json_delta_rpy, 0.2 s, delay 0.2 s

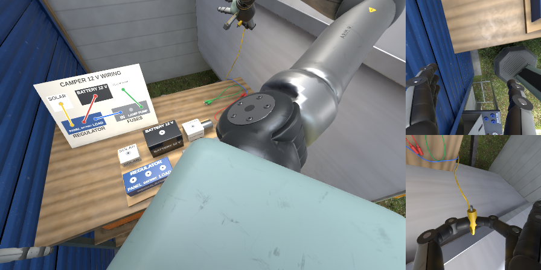R 301 -864 399, 20 -72 -66, 91 -12 41, 7, tips 0 -14 128, 23 104 128, 0 11 130, -23 104 128. L 481 130 220, 17 1 -99, -83 -54 -15, 126, tips 0 76 145, 23 -74 147, 0 -74 147, -23 -74 147. Base. Head -63 54. Camera 86 -69 679, 26 -53 -81, -89 -45 0

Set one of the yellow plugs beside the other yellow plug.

{"right": {"position": {"x": 0.3, "y": 2.2, "z": 38.9}, "rotation": {"roll": -4.2, "pitch": -0.5, "yaw": 1.3}, "grip": 0.00}}
